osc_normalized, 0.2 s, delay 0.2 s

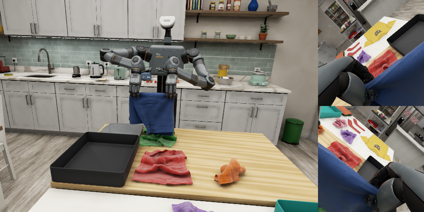R 565 -146 1098, -2 0 -100, 100 3 -2, 4, tips 18 41 121, 25 61 124, 6 62 124, -13 57 121. L 565 57 1104, 0 2 -100, -100 -3 0, 5, tips 17 -40 122, 25 -61 124, 6 -62 124, -13 -57 122. Base. Camera 1773 114 1388, -96 -9 -28, -11 99 3

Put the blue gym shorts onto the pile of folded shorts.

[0.036, -0.210, -0.006, 0.000, 0.000, 0.000, 1.00, 0.000, 0.000, 0.000, 0.000, 0.000, 0.000, 0.000, 0.000, 0.000, 0.000, 0.000, 0.000, 0.043, -0.211, -0.005, 0.000, 0.000, 0.000, 1.00, 0.000, 0.000, 0.000, 0.000, 0.000, 0.000, 0.000, 0.000, 0.000, 0.000, 0.000, 0.000, 0.000, 0.000, 0.000]
